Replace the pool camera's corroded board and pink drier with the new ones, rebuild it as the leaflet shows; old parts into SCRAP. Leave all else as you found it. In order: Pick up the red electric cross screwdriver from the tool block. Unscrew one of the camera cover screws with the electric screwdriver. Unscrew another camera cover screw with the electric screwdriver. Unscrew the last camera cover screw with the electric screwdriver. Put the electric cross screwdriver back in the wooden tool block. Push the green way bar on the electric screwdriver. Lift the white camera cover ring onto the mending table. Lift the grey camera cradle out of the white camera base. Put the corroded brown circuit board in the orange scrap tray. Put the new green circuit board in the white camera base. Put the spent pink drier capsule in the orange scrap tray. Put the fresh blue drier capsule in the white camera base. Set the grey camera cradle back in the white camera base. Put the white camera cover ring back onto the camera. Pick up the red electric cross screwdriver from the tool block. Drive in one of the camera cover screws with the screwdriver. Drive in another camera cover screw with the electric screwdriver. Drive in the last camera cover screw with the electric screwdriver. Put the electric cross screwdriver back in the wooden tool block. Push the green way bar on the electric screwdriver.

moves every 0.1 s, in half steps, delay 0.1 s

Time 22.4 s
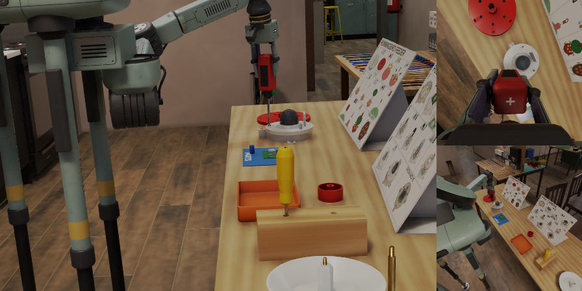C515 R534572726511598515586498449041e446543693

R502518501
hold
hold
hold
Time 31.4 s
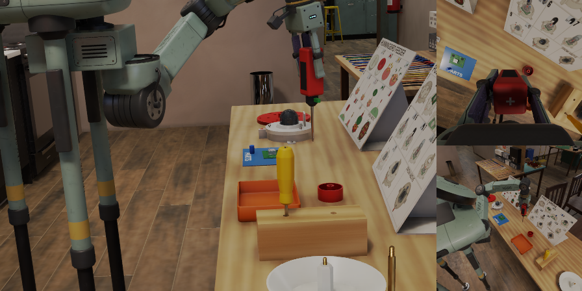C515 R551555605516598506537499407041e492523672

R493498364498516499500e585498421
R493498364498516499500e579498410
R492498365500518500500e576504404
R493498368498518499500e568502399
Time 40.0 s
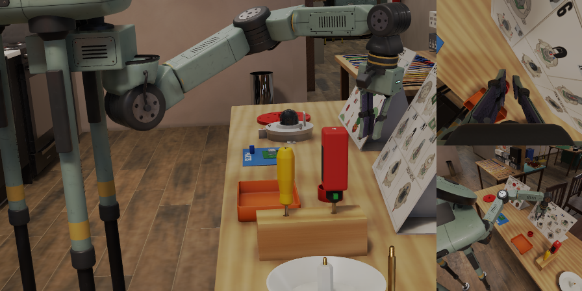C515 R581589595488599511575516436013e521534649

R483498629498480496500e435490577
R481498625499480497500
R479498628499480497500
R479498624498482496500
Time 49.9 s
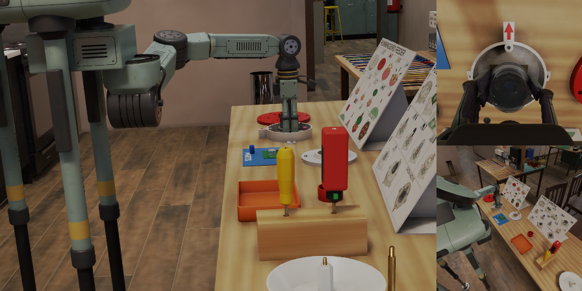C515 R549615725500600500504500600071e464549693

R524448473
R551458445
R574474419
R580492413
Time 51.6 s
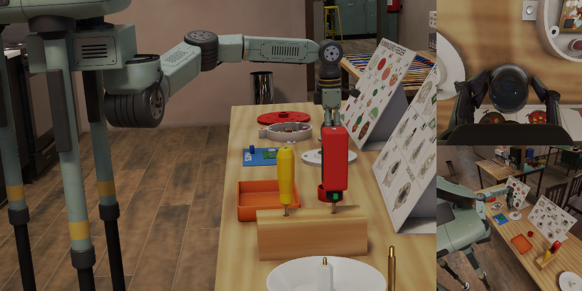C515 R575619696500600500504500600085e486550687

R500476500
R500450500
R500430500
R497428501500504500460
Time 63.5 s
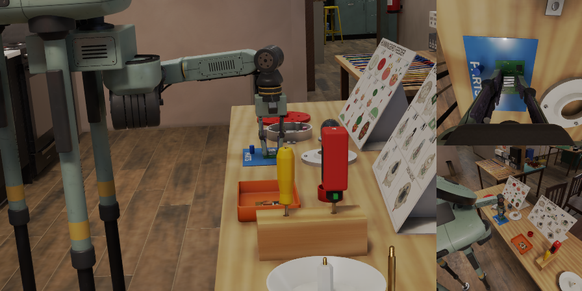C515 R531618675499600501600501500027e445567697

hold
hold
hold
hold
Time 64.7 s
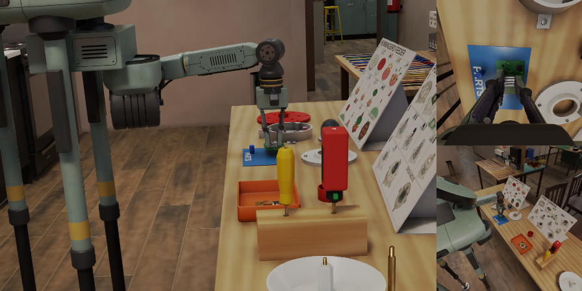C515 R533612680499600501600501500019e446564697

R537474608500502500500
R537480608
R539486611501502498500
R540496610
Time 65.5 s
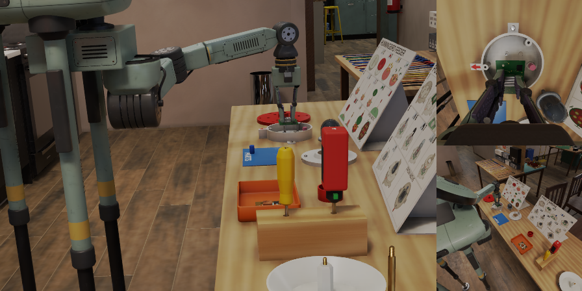C515 R547607722499600499600501497019e463560695

hold
hold
R500502500
hold
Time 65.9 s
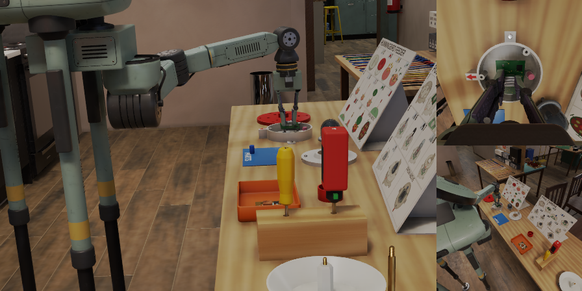C515 R548610725500600500600500497019e463561695

hold
hold
R500504500
R498510499
R498512499
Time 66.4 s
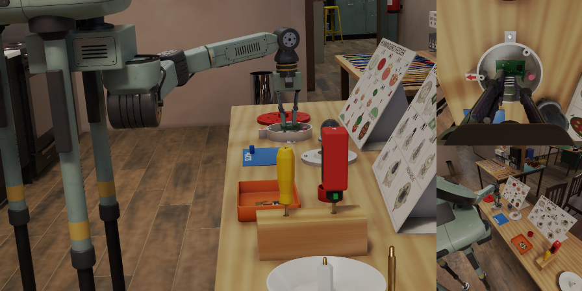C515 R548610725500600500600500497019e463562695

R500510500
R500506500
hold
hold
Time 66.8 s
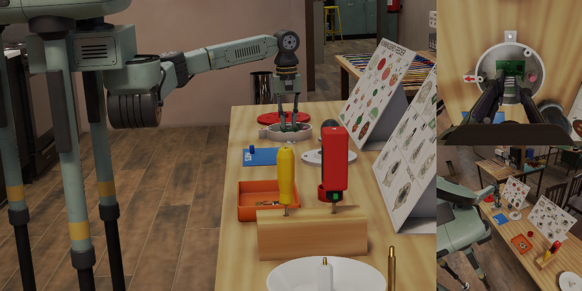C515 R548612725500600500600500497019e463563696

R500500500
R500502500
R500512500
R500520500
R500520500
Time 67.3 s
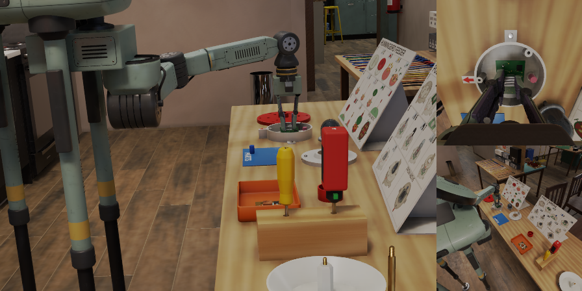C515 R548614724500600500600500497019e463563696

R500514500
R500508500
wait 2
R500502500
R500500500500500500513
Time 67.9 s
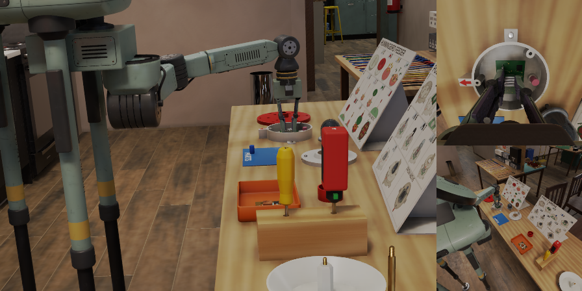C515 R548616724500600501600500497019e463564696

hold
hold
hold
hold
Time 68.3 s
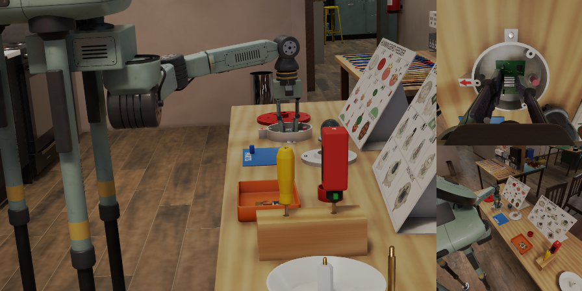C515 R548616724500600501600500497032e463564696

hold
R500496500
R500484500
R503470499500494500489
R507466500500472500500
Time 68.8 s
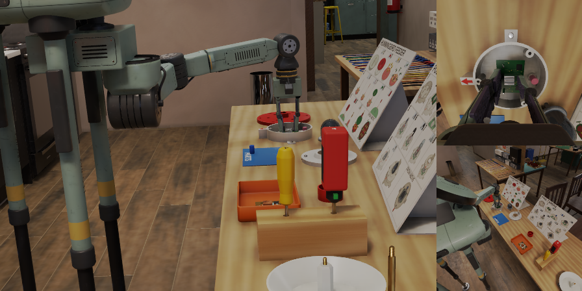C515 R548614725500600501600500497032e463564696

R514472500500448500500
R519480500500434500500
R523484500500430500500
R526486500500428500500
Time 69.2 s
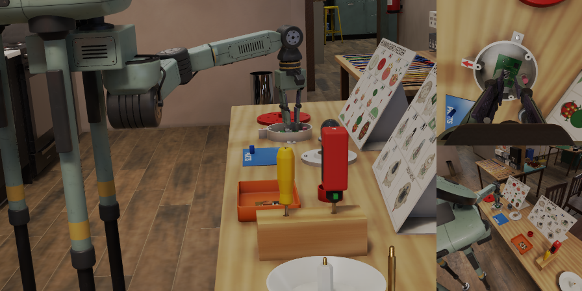C515 R551608724500600501594500534021e466560695

R526488500500430500500
R526492500500432500500
R523494500500430500500
R519502500500434500500
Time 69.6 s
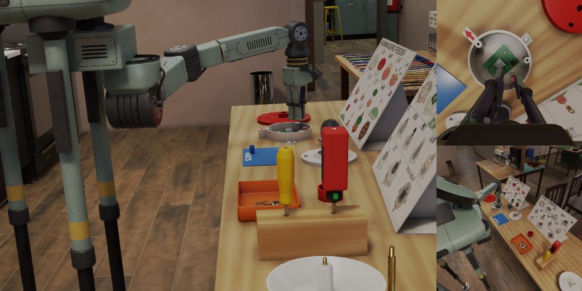C515 R557606725499600500565500576021e473558693

R514508500501444498500
R509514501501466498500
R503512502e503516502
R502508501500498500500e500512500
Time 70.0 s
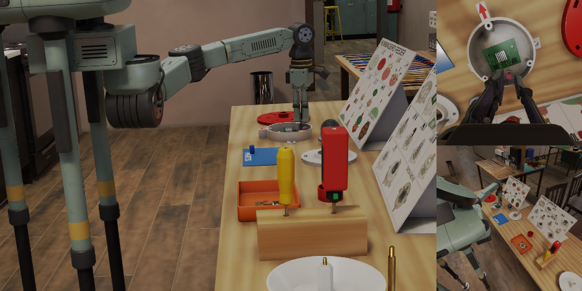C515 R559608725500600500537500593021e476558692

R500504500
hold
hold
R500512500
R497524501
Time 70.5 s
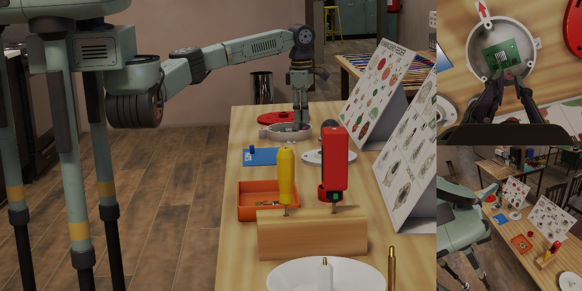C515 R559609725500600500537500593021e476560692

R497534501
R500534500
R500522500
R500510500
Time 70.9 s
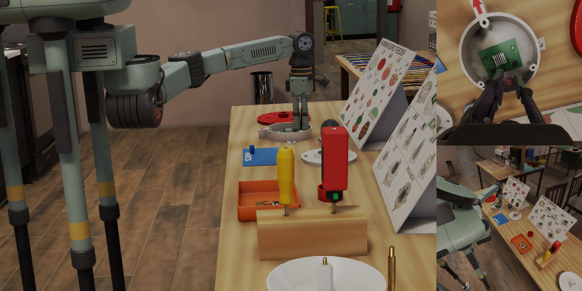C515 R559615725500600500537500593021e475563693

hold
R500500500500500500486
hold
hold
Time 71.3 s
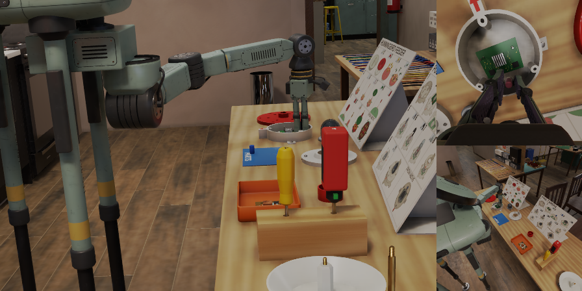C515 R559616725500600500537500593019e475564693

hold
hold
hold
hold
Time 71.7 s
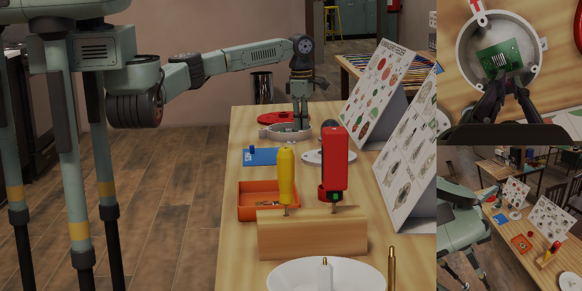C515 R559616725500600500537500593013e475564693

hold
hold
hold
R500474500
R500450493
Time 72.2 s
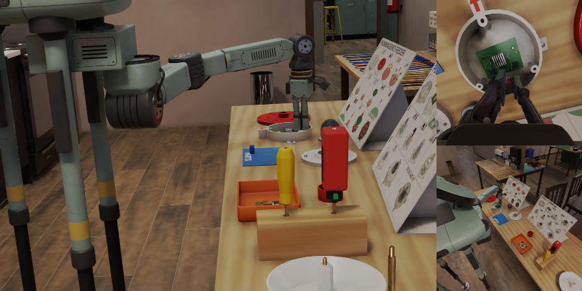C515 R559616725500600500537500593012e475564693

R492444460
R482458423
R474474394498502499500
R471488380
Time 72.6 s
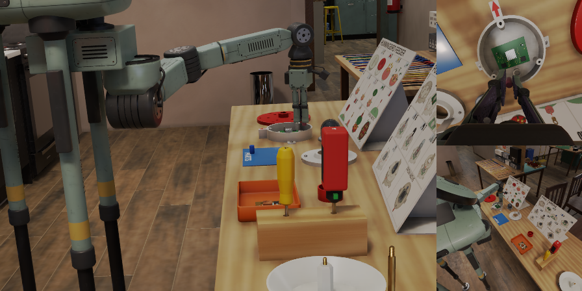C515 R557606717500600501537499593012e471559694

R471496373
R471498373497498501500
R469498372e481508504
R469498372497500501500e489506503
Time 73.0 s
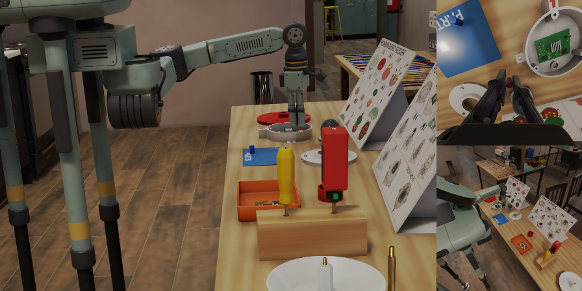C515 R552605691501600501537499593012e462558695

R471500373
R471500369497500501500
R472498372
R471498373
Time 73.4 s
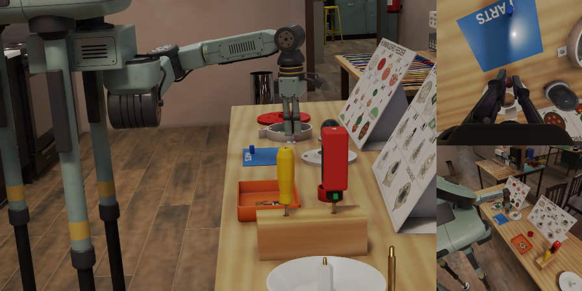C515 R546604665502600501537499593012e461558695

R472498372
R472498372498500499500
R470500370
R469500368e567486480
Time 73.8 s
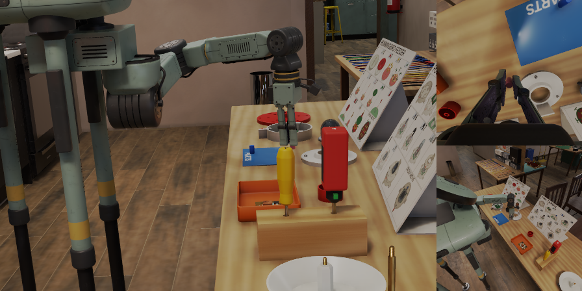C515 R540604639502600501537499593012e468555694

R471498373497500501500
R471498369
R472498372
R471498373498500499500
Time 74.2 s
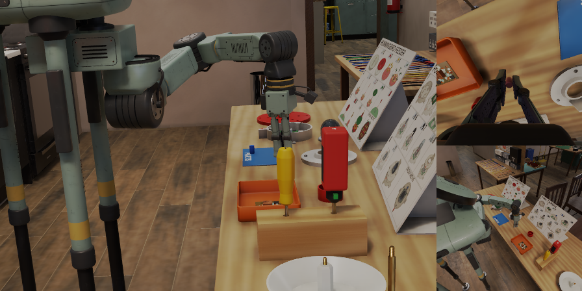C515 R534603612502600500537499593012e483550688

R471498376
R476498388
R483500428
R495500471
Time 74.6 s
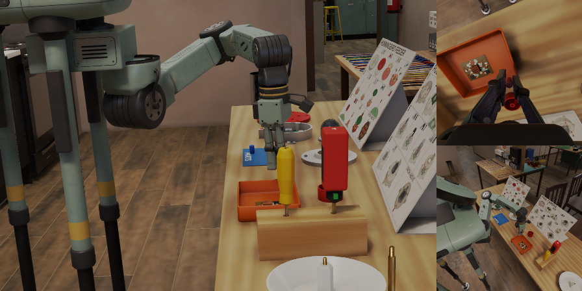C515 R528603588503600501537498593012e502543674

hold
hold
R500500500
R498504499
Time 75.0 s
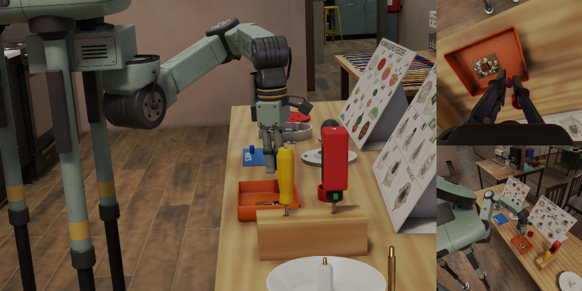C515 R527603584503600499537499593012e505542672

R493522500
R489542498501500503500e512524500
R491554499
R497554501
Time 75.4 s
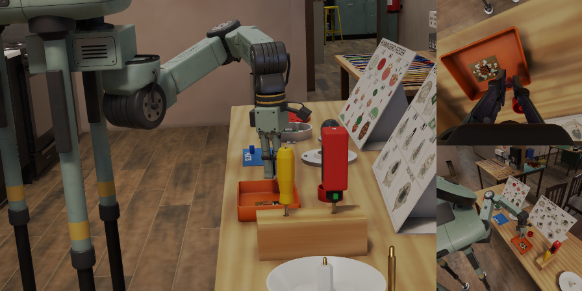C515 R526607584502600500537499593012e506544672

R500540500
R500522500500500500510
R500508500500500500508
R500502500
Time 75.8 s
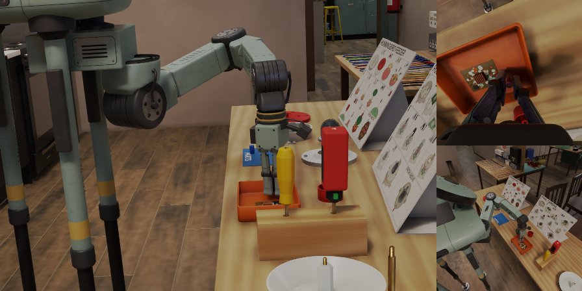C515 R526616584501600500537500593013e507548672

hold
hold
hold
R500484500
R500464504
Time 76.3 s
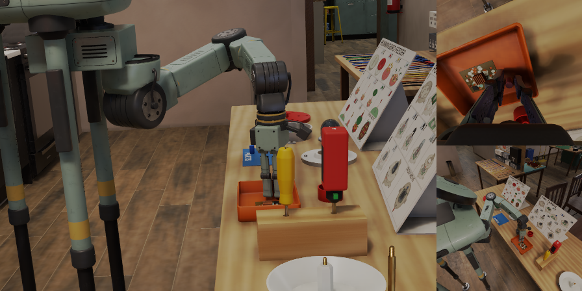C515 R526616584501600500537500593021e507548672

R497434524
R494412548
R492420580
R490444607e397512567
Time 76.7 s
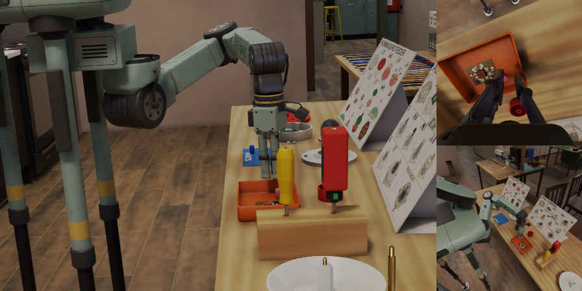C515 R525604588502600500537500593020e501543676

R488472625e386538570
R488492629
R488508629e373536548
R488518629503500502500e367514535
